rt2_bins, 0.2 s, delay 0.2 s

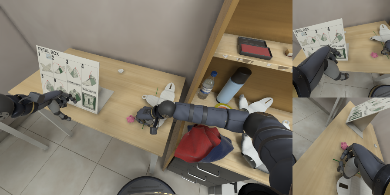R 444 -6 12, 0 0 -100, 47 88 0, 0, tips 17 36 107, 19 57 108, 6 44 68, -10 39 62, -21 40 56. L 430 292 204, 0 -34 -94, -100 0 0, 46, tips 15 -5 125, 15 -88 125, 6 -44 74, -10 -40 67, -22 -39 60. Base. Head -3 52. Camera 125 -4 652, 62 -3 -79, -5 -100 0

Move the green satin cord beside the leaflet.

0 128 128 124 128 128 128 239 128 128 128 128 128 128 128 128 129 128 128 128 128 128 128 128 128 128 128 128 128 135 128 128 128 128 128 128 128 128 128 128 128 128 128 128 128 128 128 128 128 128
